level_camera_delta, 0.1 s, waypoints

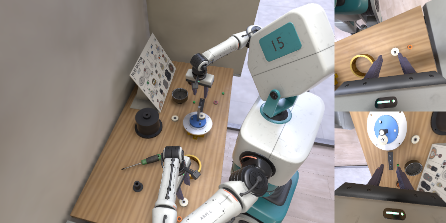R 143 886 893, 11 97 22, -90 0 44, 48. L 34 968 406, 16 99 -7, -45 1 -89, 58. Base. Camera 1052, -3 75 66, 100 4 0

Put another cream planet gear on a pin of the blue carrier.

R495502587489500505500 L505535473497505497500 B500500500
